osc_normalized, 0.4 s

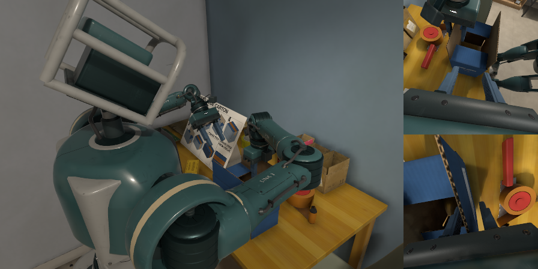R 505 61 165, 1 1 -100, 100 -2 1, 36. L 439 223 261, 0 -68 -74, -100 0 0, 50. Base. Camera -84 -494 756, 48 74 -46, 82 -57 -7

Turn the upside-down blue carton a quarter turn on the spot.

[0.002, -0.002, -0.001, 0.000, 0.000, 0.000, 1.00, 0.000, 0.000, 0.000, 0.000, 0.000, 0.000, 0.09, 0.000, 0.000, 0.000]
